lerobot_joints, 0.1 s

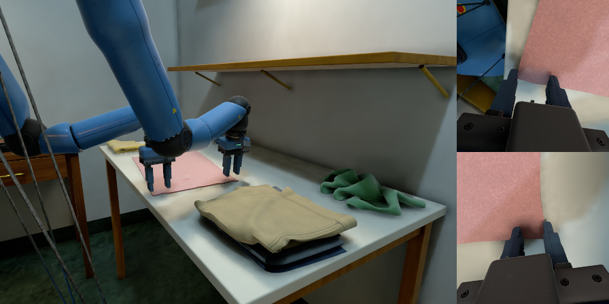R joints 8 20 83 9 -98 -61, 576 -252 36, 11 14 -98, 82 -58 1, 30. L joints -46 13 94 0 -106 101, 379 -96 31, 1 0 -100, 81 -58 1, 42. Torso joints 662. Base. Camera -318 -613 350, 89 37 -25, 38 -92 0
{"right_j1.pos": 8.1, "right_j2.pos": 20.1, "right_j3.pos": 83.4, "right_j4.pos": 9.0, "right_j5.pos": -98.2, "right_j6.pos": -61.2, "right_grip.pos": 32, "left_j1.pos": -46.4, "left_j2.pos": 12.6, "left_j3.pos": 93.8, "left_j4.pos": -0.3, "left_j5.pos": -106.2, "left_j6.pos": 100.7, "left_grip.pos": 45, "t1.pos": 661.9, "forward.pos": 0.0, "left.pos": 0.0, "turn_left.pos": 0.0}

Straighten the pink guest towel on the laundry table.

{"right_j1.pos": 8.2, "right_j2.pos": 20.2, "right_j3.pos": 85.0, "right_j4.pos": 9.0, "right_j5.pos": -100.0, "right_j6.pos": -61.0, "right_grip.pos": 35, "left_j1.pos": -46.6, "left_j2.pos": 12.2, "left_j3.pos": 96.0, "left_j4.pos": -1.1, "left_j5.pos": -107.1, "left_j6.pos": 100.4, "left_grip.pos": 48, "t1.pos": 661.9, "forward.pos": -0.2, "left.pos": -0.1, "turn_left.pos": 0.0}
